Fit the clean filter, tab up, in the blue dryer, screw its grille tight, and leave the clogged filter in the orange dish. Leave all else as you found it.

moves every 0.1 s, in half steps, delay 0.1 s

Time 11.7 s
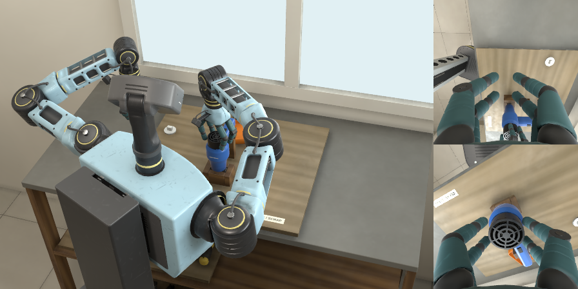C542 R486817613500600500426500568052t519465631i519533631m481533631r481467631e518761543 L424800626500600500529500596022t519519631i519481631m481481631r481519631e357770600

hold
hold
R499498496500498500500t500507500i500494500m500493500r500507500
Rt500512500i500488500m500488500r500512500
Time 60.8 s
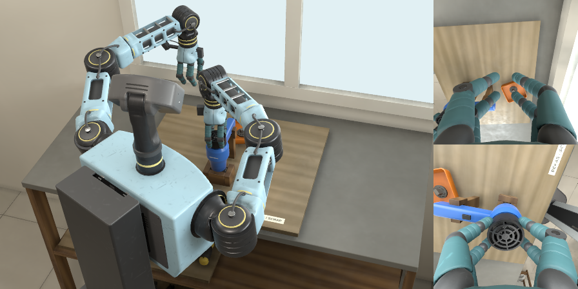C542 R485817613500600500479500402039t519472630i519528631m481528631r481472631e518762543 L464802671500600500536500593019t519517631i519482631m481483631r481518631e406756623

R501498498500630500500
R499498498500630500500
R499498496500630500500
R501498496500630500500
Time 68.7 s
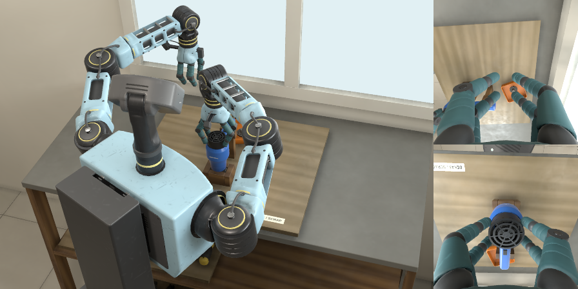C542 R486814613500600500404500528052t518466630i519534631m481535631r481467631e517759543 L465802671500600500536500593019t519517631i519482631m481483631r481518631e406756623

R499404496t500490501i500512500m500509500r500489500
R498400494i500504500r500496500
R498412494t500501500i500499500m500501500
R499438496e475486500
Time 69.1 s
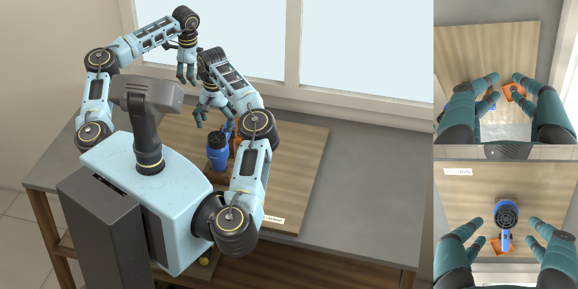C542 R486798613500600500404500528072t518456631i519545631m481543631r481456631e514752542 L464802671500600500536500593019t519517631i519482631m481483631r481518631e406756623

R501462496e482498503
R501482496
hold
hold
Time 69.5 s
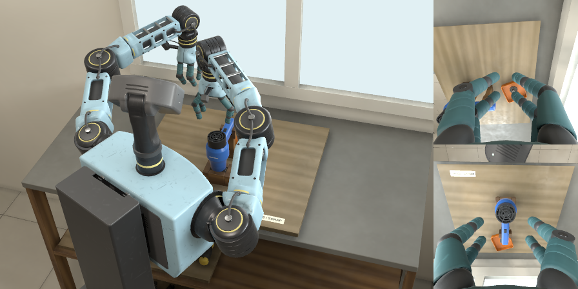C542 R486793613500600500404500528070t518457631i519543631m481543631r481457631e512751542 L465802671500600500536500593019t519517631i519482631m481483631r481518631e406756623

hold
hold
hold
hold
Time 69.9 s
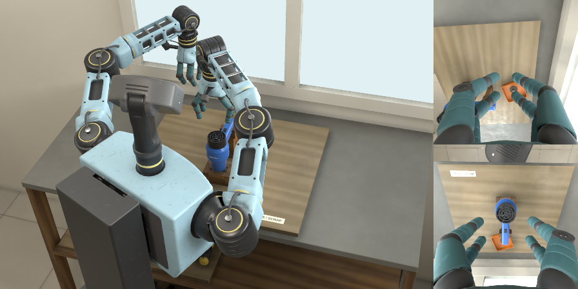C542 R486793613500600500404500528070t518457631i519543631m481543631r481457631e512751542 L465802671500600500536500593019t519517631i519482631m481483631r481518631e406756623

hold
hold
hold
hold
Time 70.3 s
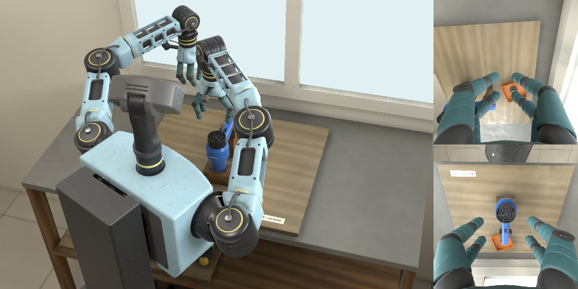C542 R486793613500600500404500528070t518457631i519543631m481543631r481457631e512751542 L465802671500600500536500593019t519517631i519482631m481483631r481518631e406756623

done
